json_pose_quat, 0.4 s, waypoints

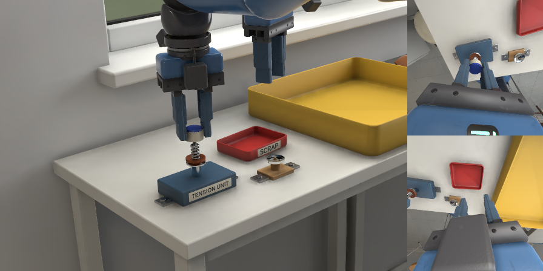R 549 -256 144, 0 0 -100, 0 -100 0, 40. L 572 -40 105, 0 0 -100, -67 -74 0, 28. Base. Camera 0 780 472, 52 -78 -35, -84 -54 -5
{"right": {"position": [0.549, -0.256, 0.144], "rotation": [0.000, 1.000, 0.000, -0.002], "gripper": 0.040}, "left": {"position": [0.572, -0.040, 0.105], "rotation": [0.000, -0.933, 0.360, 0.001], "gripper": 0.028}, "base": [0.000, 0.000, 0.000]}

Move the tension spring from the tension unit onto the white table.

{"right": {"position": [0.555, -0.191, 0.136]}, "left": {"position": [0.571, -0.003, 0.129], "rotation": [0.001, -0.932, 0.361, 0.001], "gripper": 0.000}}
